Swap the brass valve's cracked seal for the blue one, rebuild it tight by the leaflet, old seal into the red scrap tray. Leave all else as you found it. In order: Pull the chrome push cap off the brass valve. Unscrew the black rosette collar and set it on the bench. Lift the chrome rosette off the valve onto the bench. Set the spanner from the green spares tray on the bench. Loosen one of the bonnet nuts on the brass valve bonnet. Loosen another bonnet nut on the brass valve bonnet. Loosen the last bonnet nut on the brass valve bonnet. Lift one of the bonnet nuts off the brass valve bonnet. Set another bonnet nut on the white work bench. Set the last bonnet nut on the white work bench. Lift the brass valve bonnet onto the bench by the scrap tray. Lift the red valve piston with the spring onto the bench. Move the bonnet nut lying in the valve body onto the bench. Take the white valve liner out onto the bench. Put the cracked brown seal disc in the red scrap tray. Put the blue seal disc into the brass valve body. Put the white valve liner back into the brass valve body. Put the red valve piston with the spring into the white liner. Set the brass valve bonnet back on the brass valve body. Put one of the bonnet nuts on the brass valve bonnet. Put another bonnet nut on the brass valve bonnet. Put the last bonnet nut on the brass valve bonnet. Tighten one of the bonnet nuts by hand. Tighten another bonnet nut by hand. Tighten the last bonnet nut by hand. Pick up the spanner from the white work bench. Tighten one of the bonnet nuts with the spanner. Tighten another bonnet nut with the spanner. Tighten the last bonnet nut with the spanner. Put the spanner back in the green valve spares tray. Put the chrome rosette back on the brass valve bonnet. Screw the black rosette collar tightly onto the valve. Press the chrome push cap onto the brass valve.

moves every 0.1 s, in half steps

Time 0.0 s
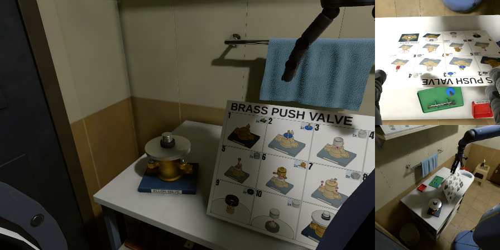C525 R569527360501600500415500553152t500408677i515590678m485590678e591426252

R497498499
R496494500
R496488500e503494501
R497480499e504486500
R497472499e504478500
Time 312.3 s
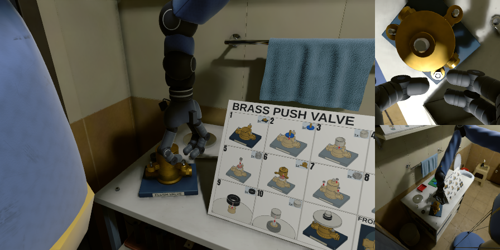C525 R492593396500600500574500567021t500477658i515521660m485521660e569436366

R498518499
R498516499
R498512499
R498506499
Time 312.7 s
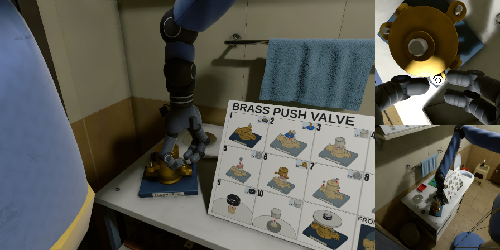C525 R492596395500600500574500568021t500477658i515521660m485521660e569439367

hold
hold
Rt500505500i500495500m500495500
hold
Rt500505500i500495500m500495500
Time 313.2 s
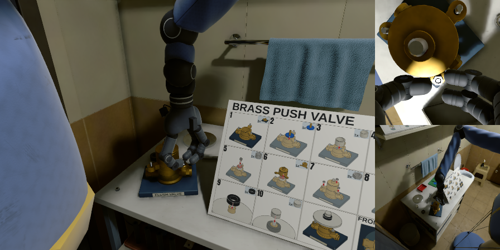C525 R492597395500600500574500567013t500482658i515517660m485517660e569439367

Rt500503500i500495500m500495500
Rt500503500i500495500m500495500
Rt500503500i500495500m500495500
Rt500504500i500501500m500495500
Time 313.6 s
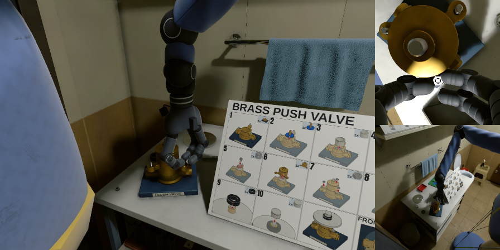C525 R492597396500600500574500567005t500485659i515513660m485511660e569439367

Rt500499500i500501500m500495500
Rt500500499i500498499m500500499
Rt500501498i500495498m500500499
Rt500502499i500496499
hold
R498498499
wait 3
R498496499i500497499
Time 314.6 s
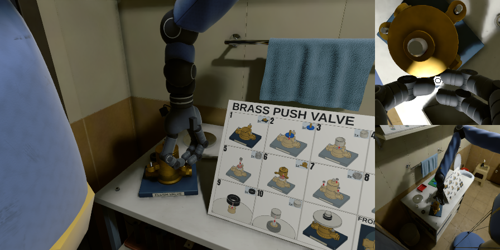C525 R492597396500600500574500567003t500485658i515513660m485509659e569439367

R498494499
R498492499
R498492499t500502499m500499500
R498490499t500503498i500497498
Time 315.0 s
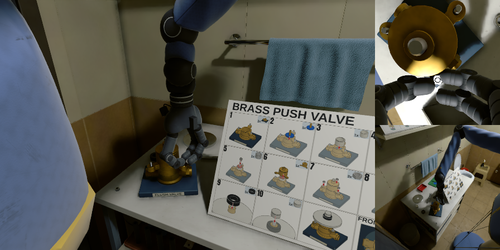C525 R492596396500600500574500567003t500485659i515512660m485509659e569439367

Ri500496498
R498490499t500504498m500499500
R498494499
Ri500495498m500498499
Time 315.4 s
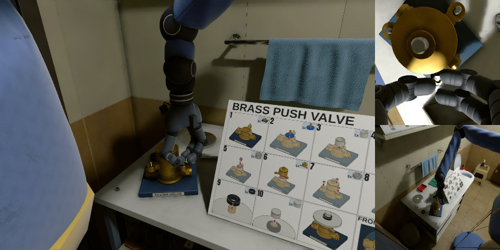C525 R492595395500600500574500567001t500486658i515512660m485508659e569438367

hold
hold
R498494499
R498490499
R498484499
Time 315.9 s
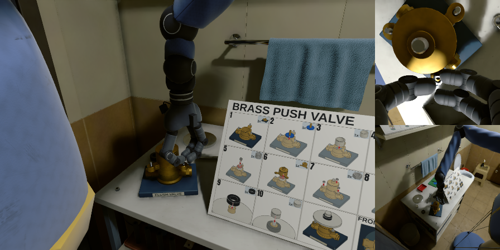C525 R492594395500600500574500567001t500486658i515512660m485506658e569437367

R498482499
R496480499
R496482499
hold
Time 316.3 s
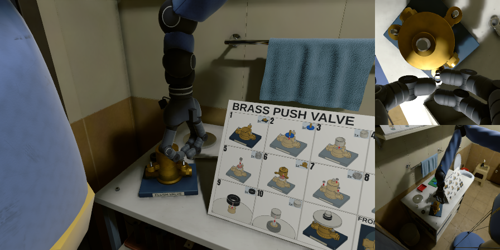C525 R492590395500600500574500568001t500486658i515512660m485506658e570434366

R498496499
hold
hold
R497496486500510500500
R493496473500522500500e523526486
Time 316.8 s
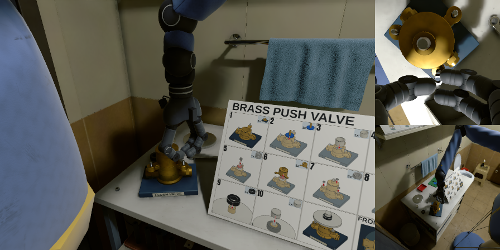C525 R492590394500600500576500565001t500486658i515512660m485506658e570435365

R492498459500534500500e539550476
R493500446500544498500
R493500438501554498500
R487504431500562500500
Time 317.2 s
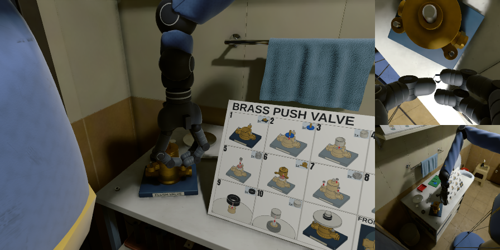C525 R491590384500600500593500537001t500486658i515512660m485506658e577442361

R487524437500570500500
R487548448500574498500e509564496
R490566459500576498500e503572497
R492572467500574498500
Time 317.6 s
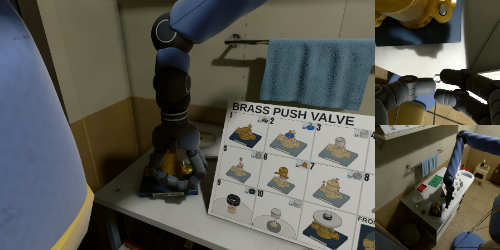C525 R489600372500600500599500483001t500486658i515512660m485506658e579455360

R493568473500566500500
R493560479502552500500
R495548487502532500500
R497536495
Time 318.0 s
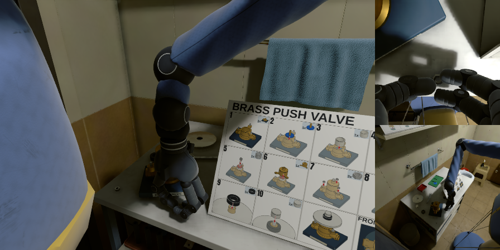C525 R488614368500600500584500446001t500486658i515512660m485506658e579470358

R498524499500502500500
R498514499i500496498
R498506499t500501499i500498499
Rt500499500i500501500m500501500
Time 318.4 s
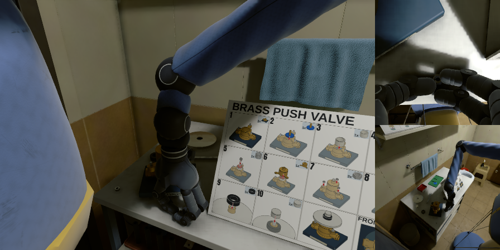C525 R488618368500600500584500445001t500486658i515512660m485506658e579473358

Rt500498500i500502500m500503500
Rt500496500i500504501m500504500
Rt500495500i500505501m500505500
Rt500491500i500510500m500511501
